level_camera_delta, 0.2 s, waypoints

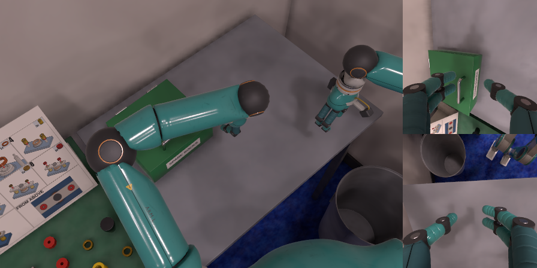R 304 891 541, -2 100 -1, -78 -2 -63, 41, tips 0 -29 145, 12 28 146, -12 28 147. L -10 843 526, -32 88 36, 59 48 -65, 46, tips 0 32 145, 12 -31 146, -12 -31 147. Base. Camera 1042, -5 87 49, 100 6 0

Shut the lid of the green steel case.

R499500500500500500501t500499500i500500500m500500500 L503489497497500497501t500500500i500500500m500499500 B500500500
